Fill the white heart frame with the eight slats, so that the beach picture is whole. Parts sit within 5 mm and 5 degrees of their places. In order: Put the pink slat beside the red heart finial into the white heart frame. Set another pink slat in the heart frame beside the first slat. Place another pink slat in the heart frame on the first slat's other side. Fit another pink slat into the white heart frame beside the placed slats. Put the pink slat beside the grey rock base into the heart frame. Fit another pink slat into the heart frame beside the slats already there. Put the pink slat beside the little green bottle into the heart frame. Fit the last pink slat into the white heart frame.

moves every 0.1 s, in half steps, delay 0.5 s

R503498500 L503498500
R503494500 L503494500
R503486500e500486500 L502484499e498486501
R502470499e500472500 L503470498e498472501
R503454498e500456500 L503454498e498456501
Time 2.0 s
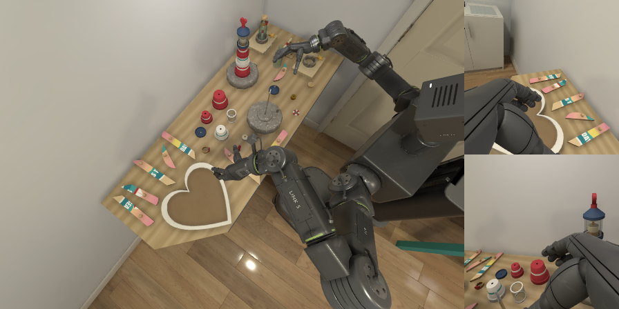C570 R547671408451562439418493557081t513490603i518589604m503590605r489590602l476588586e649690424 L490661304456564563566476571081t513510603i518411604m503410605r489410602l476412586e559623226

R503438498e497444500 L504440499e498446501
R504432499e496438501 L504432499e500440503
R503430500e496438501 L503430500e500438503
R503436500e497440500 L502434499e500440503
R502442499e500442500 L502440499e498442501
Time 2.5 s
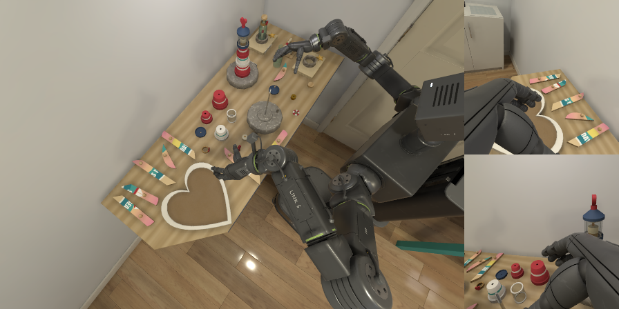C570 R547670408452562439418493557081t513490603i518589604m503590605r489590602l476588586e649688425 L490659304456564563566476571081t513510603i518411604m503410605r489410602l476412586e559621226

R502444499e500444500 L502442499e498442501
R503444498e500444500 L504444499e498444501
R504442499e500446500 L504444499e498444501
R504444499e500446500 L504444499e498444501
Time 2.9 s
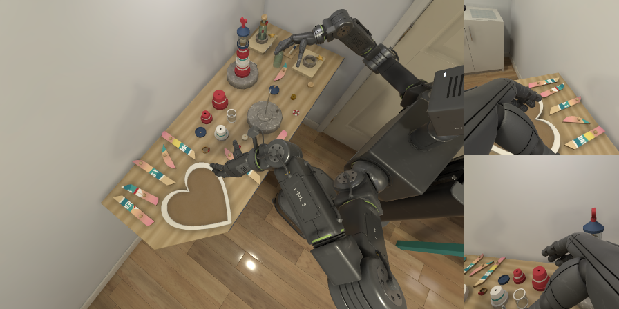C570 R547659408451562439418493557081t513490603i518589604m503590605r489590602l476588586e649677425 L490648304456564563566476571081t513510603i518411604m503410605r489410602l476412586e559610226

R503442500e499444498 L502442499e498444501
R503444500e499446498 L502444499e497444502
R502444499e499444498 L502442499e497444502
R502446499e500446500 L504446499e496444501
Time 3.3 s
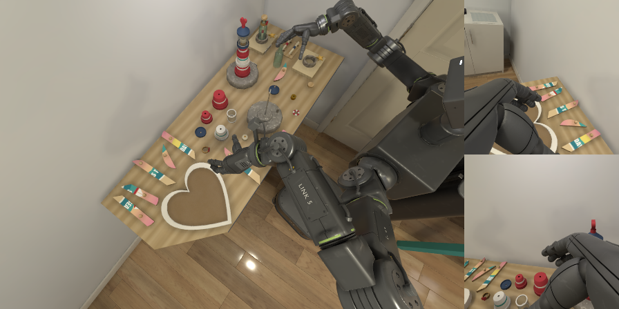C570 R547651408451562439418493557081t513490603i518589604m503590605r489590602l476588586e649670425 L490640304456564563566476571081t513510603i518411604m503410605r489410602l476412586e559604226

R503454498e503450498 L504452499e496444501
R504466499e504462499 L504466499e496456501
hold
hold
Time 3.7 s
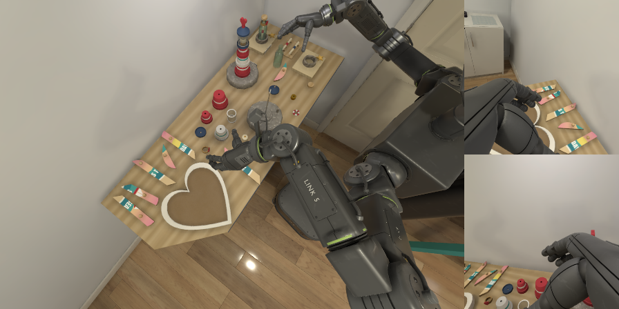C570 R547642408451562439418493557081t513490603i518589604m503590605r489590602l476588586e649661425 L490631304456564563566476571081t513510603i518411604m503410605r489410602l476412586e559595226

hold
hold
hold
hold
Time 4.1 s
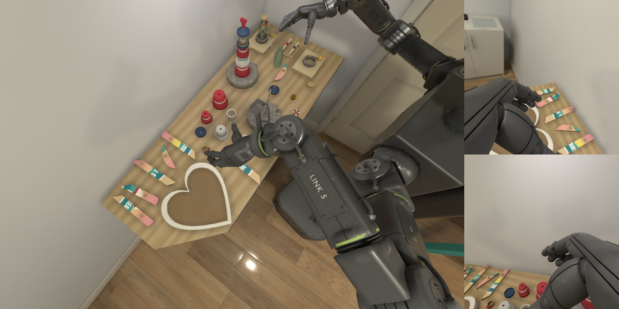C570 R547635408451562439418493557081t513490603i518589604m503590605r489590602l476588586e649653424 L490624304456564563566476571081t513510603i518411604m503410605r489410602l476412586e559587226

hold
Li499500500m500510501r500506501l500501500
Li497500500m500537490r500528499l501515506
Li496500500m501550470r501552479l504541500
Li496500500m502539461r502549457l506553479
Lm502519469r501529458l504539462
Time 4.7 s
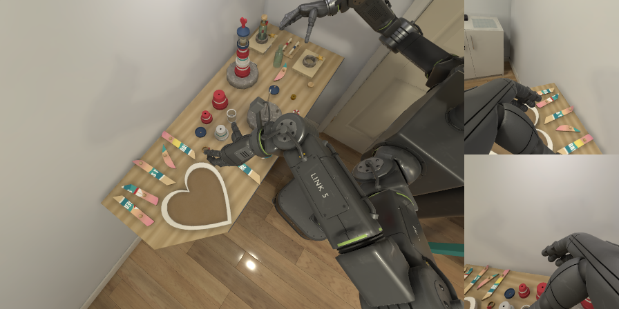C570 R547634408451562439418493557081t513490603i518589604m503590605r489590602l476588586e650652424 L490623304456564563566476571081t513510603i518411604m503410605r489410602l476412586e559585226

Lr500507475l502516466
Lm500502494r500500490
Lm500500496r500500496
L501506502t500495501i500505501r501500497l501500496
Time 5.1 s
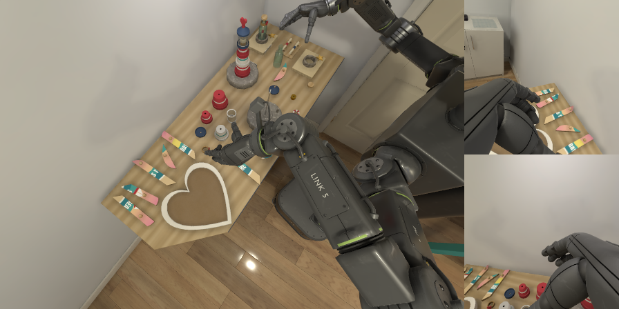C570 R547634408451562439418493557081t513490603i518589604m503590605r489590602l476588586e650652424 L490623304456564563566476571065t513510603i515411604m504454588r492450594l479440591e559585226

L501526509498502501500t500490501i500511501
L496548518494512502500t500488501i500512501l500500498
L488572531488530501500t500487500i500509499
L481582538483550500500t500492500i500504499
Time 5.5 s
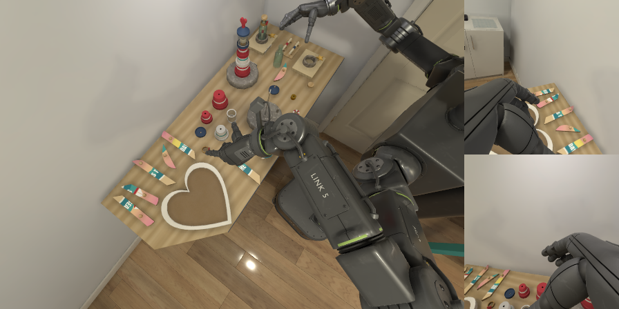C570 R547634408451562439418493557081t513490603i518589604m503590605r489590602l476588586e650652424 L490623304456564563566476571060t513511603i513412604m505464565r491467558l482467553e559585226

L478582541477566499500t500488500i500508500m500500499r500499499l500500499e452536502
L481578538473574500500t500497500i500502500m500501500l501500500
L486576535470580502500t500491500i500509500m500500499l500500499
L490574534469580505500t500502500i500499500m500500501l500500501
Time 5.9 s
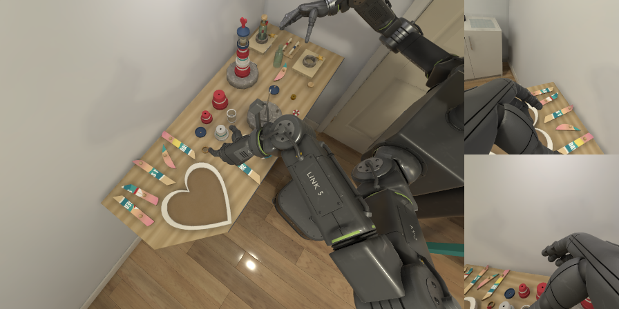C570 R547634408451562439418493557081t513490603i518589604m503590605r489590602l476588586e650652424 L490627306457565563569478569044t513500605i513424606m505463563r492467556l482467550e557586227

L493576532470582507500t500502500
L498578531470580510500
L501580529471580511500
L504580526473580514500m500500499l500500499
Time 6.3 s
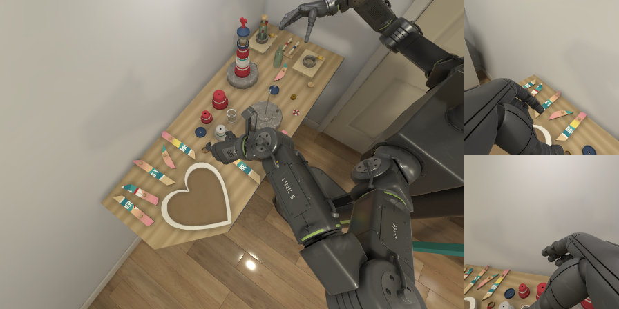C570 R547634408451562439418493557081t513490603i518589604m503590605r489590602l476588586e650652424 L487641312480573565588484545031t513490605i513430605m505464562r492466555l482467550e550591227

L508580524473580517500e454538521
L510582525474580519500r500500501e452544522
L515582524474580522500
L516582523478580524500
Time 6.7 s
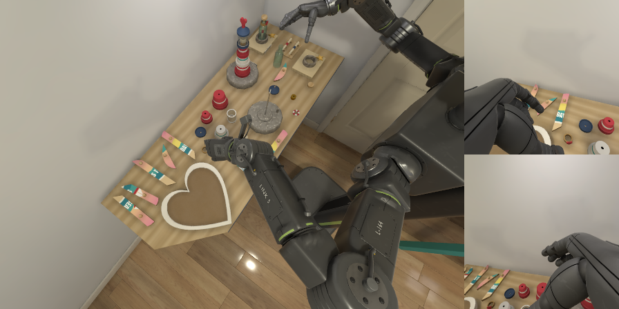C570 R547634408451562439418493557081t513490603i518589604m503590605r489590602l476588586e650652424 L486653317504583556600492505032t513491605i513430606m505463563r492466555l482467551e544596229

L518582519479580525500
L522582516480580527500
L525582514480578530500
L527580513482578533500
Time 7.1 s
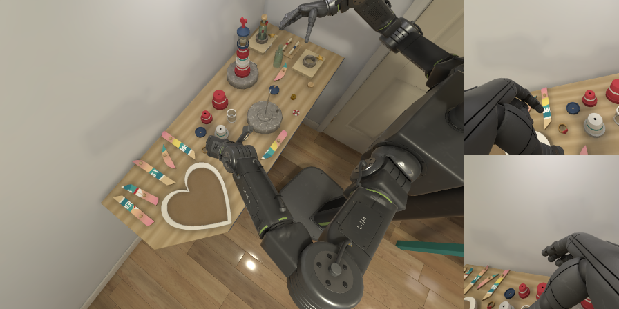C570 R547634408451562439418493557081t513490603i518589604m503590605r489590602l476588586e650652424 L487667321517591538593497464033t513492605i513430606m505463562r492466555l482467550e536601232

L530580510485578533500
L530580508487578537500
L532580504490578537500
L533578501494578539500
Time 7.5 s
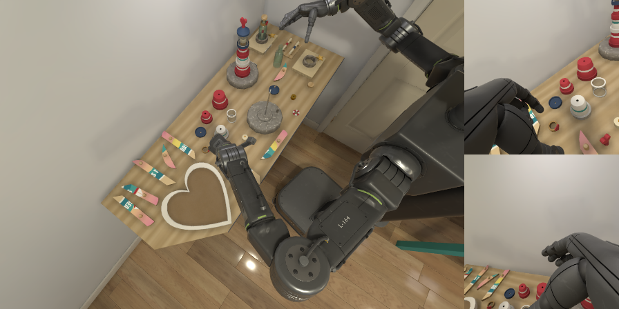C570 R547634408451562439418493557081t513490603i518589604m503590605r489590602l476588586e650652425 L490680323517597519570502428033t513492605i513430606m505463562r492466556l482467550e530613234

L535576497497576540500
L535574494499576540500
L537572490502576540500
L538574487505576541500
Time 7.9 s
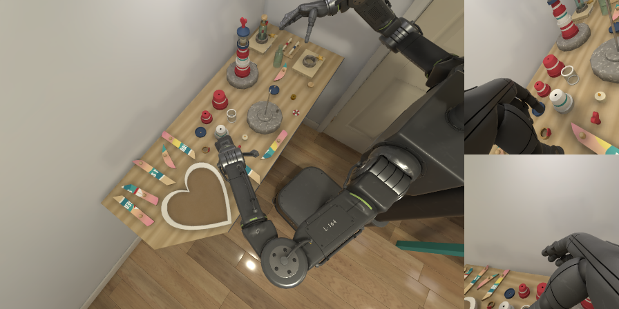C570 R547634408452562439418493557081t513490603i518589604m503590605r489590602l476588586e650652424 L493693325504600506534504406033t513492605i513430606m505463562r492466556l482467550e527630234

L537574486509576540500
L535580484514574539500
L533590484514568537500
L528596484513556532500
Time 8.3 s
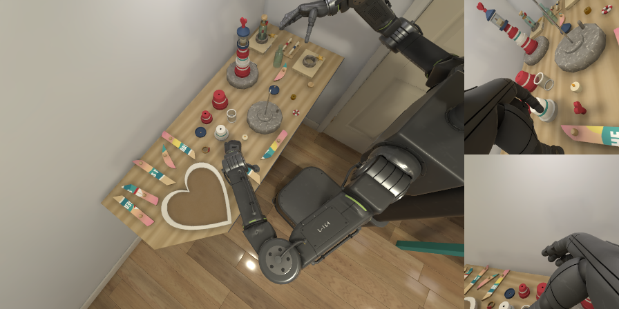C570 R547634408452562439418493557081t513490603i518589604m503590605r489590602l476588586e650652424 L497705325486599506492505400033t513492605i513430606m505463562r492466556l482467550e528641233

L520592490509536526500
L512572496505520516500
L507544500
L503520500
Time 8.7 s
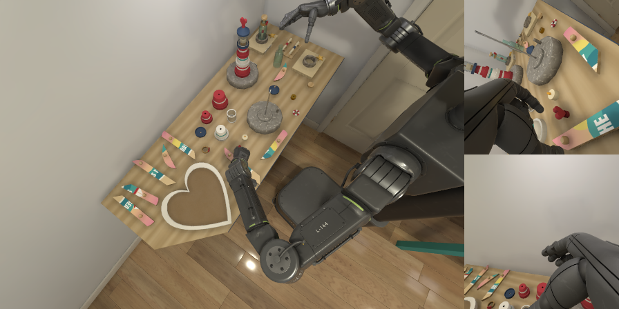C570 R547634408452562439418493557081t513490603i518589604m503590605r489590602l476588586e650652425 L502717323470593520453504412033t513492605i513430606m505463562r492466556l482467550e530647232

hold
hold
hold
hold
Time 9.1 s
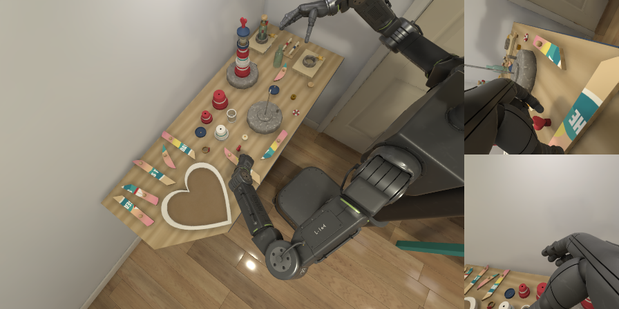C570 R547634408452562439418493557081t513490603i518589604m503590605r489590602l476588586e650652424 L505731322464588531436501423033t513492605i513430606m505463562r492466556l482467550e535660232

hold
L504498499
L504496499
hold
L504496499
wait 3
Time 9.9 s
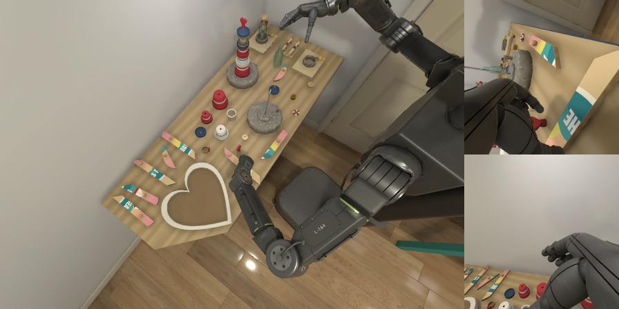C570 R547634408451562439418493557081t513490603i518589604m503590605r489590602l476588586e650652424 L505733322463588531435500424033t513492605i513430606m505463562r492466556l482467550e536662233

L502514503
L503528508t500497500i500502500
L505542511501502502500t500495500i500504500
L503548510i500504500
L501546509t500496500i500505500
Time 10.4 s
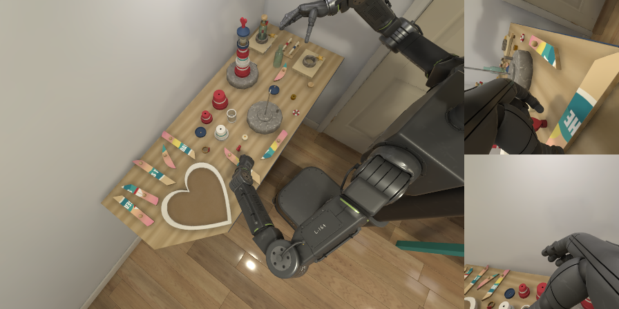C570 R547634408451562439418493557081t513490603i518589604m503590605r489590602l476588586e650652424 L505732322463588531435500424033t513492605i513430606m505463562r492466556l482467550e536662233

L499542506t500496500i500505500
L501526504t500496500i500505500
L501514502t500496500i500505500
Lt500496500i500506500
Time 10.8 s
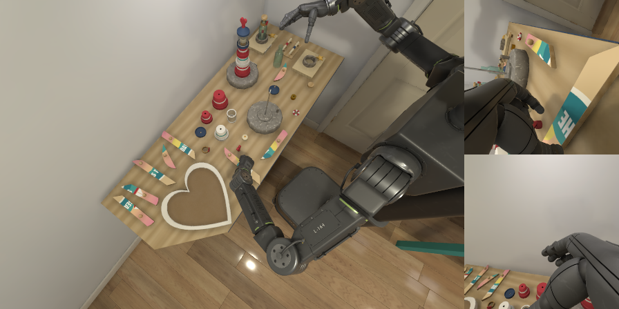C570 R547634408451562439418493557081t513490603i518589604m503590605r489590602l476588586e650652424 L505737323463587532435500424029t513489605i513432606m505463562r492466556l482467550e537666234

Lt500496500i500506500
Lt500495500i500507500
Li501506499r500500499
Lt501490498i502511497m500500498r500500498l501500499
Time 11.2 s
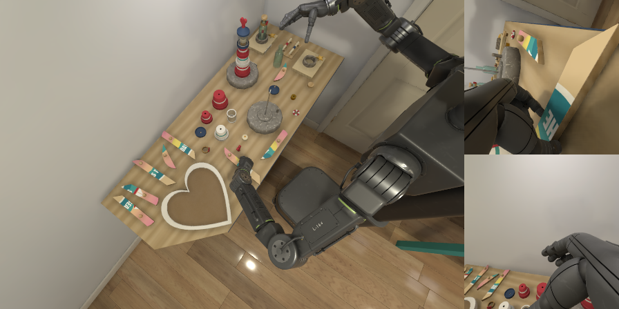C570 R547634408451562439418493557081t513490603i518589604m503590605r489590602l476588586e650652424 L505743324463587532435500424021t513484605i513438606m505463562r492466556l482467550e539672237

Lt502485496i503516495m500500497l501500498
L502498499t501484496r500500497
L503482498t502483496i502517496m500500497l501500498
L505460494500496500500m500500497r499500498l500500498
L514436478500482500500t501486497i501515496r499500498
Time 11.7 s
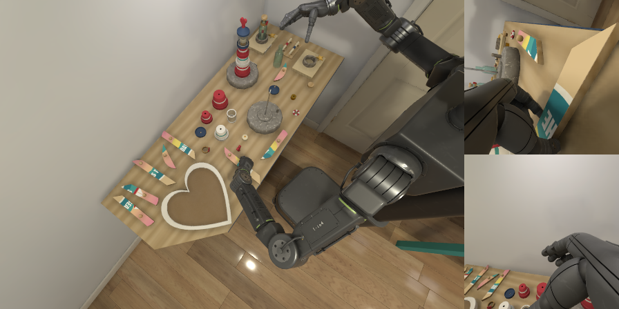C570 R547634408451562439418493557081t513490603i518589604m503590605r489590602l476588586e650652424 L505743324463587532434500424019t512483605i512440606m505463562r492466556l482467550e539672237

L531422461498466501500t501491498i501510498m500500497r500500498l500500498
L554430458500456500500t501492498i501508498r500500498e486380443
L580444471503456498500t500490498i501510498m500500498r500500498l500499498e529444442
L589458480505460496500t500487497i501512497m500499498r500500498e587526439
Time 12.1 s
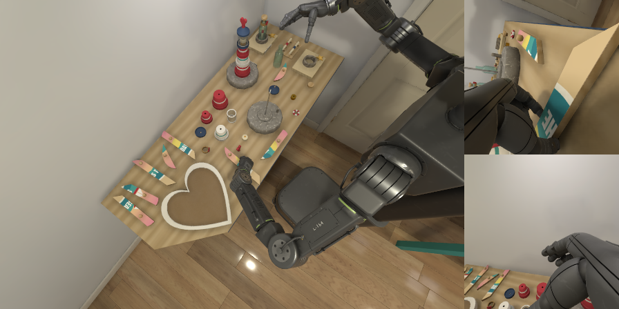C570 R547634408451562439418493557081t513490603i518589604m503590605r489590602l476588586e650652424 L505743324463587532435500424017t513482605i513441605m505463559r492466553l483467548e539672237

L579464480503464498500t501486497i502514496e614562439
L557468473501472502500t501484497i502515496r500499498l500499499
L534478478500482503500t502483496i503516495m500500499
Ll500499499
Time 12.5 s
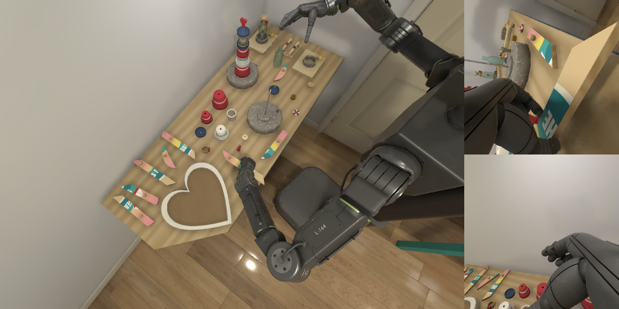C570 R547634408452562439418493557081t513490603i518589604m503590605r489590602l476588586e650652424 L507733319458587525446498416018t513483605i513441606m505463555r492466551l482467545e536657230

Lr500499499
Li501516496
hold
hold
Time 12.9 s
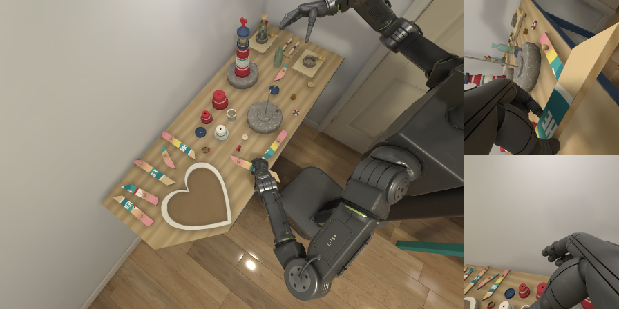C570 R547634408452562439418493557081t513490603i518589604m503590605r489590602l476588586e650652424 L520727316455588518463501407018t512482604i513442605m505462553r492466549l482466544e550661221

B500502499
B499510496
B498524490
B497538484
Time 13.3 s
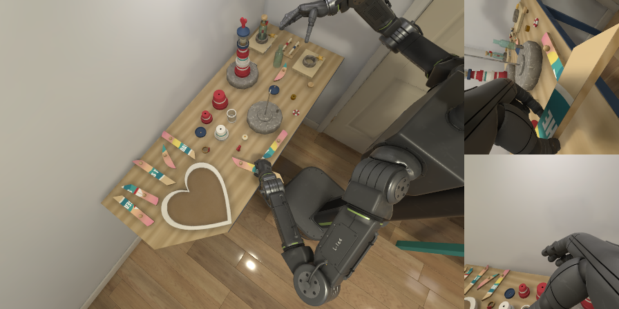C570 R547634408452562439418493557081t513490603i518589604m503590605r489590602l476588586e650652424 L522726314454587516467500406018t513482604i513442605m505462553r492465547l482465543e554663219

B496548479
R491498487 B495555477
L499500496t500485497i502515496r499499499 B495558476
Lt500490498i502510498 B496556476
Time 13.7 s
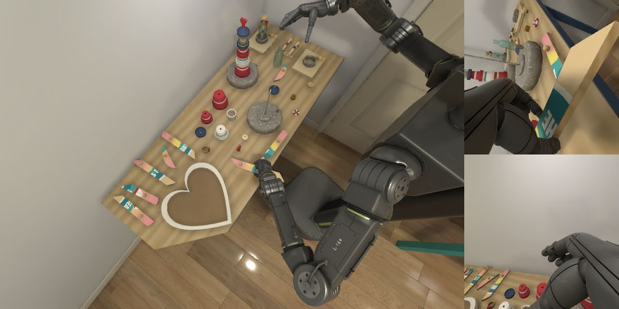C570 R547634408451562439419493558081t513490603i518589604m503590605r489590602l476588586e649652423 L521725314454587516466500406017t513482604i512442606m505462553r492465547l482465543e553663218

Lt500492498i502508498r500499500 B496549479
Lm500500501r500500501 B497539483
Li501508498l500500501 B498526489
Lt500491499m500500502r500501501 B499512494
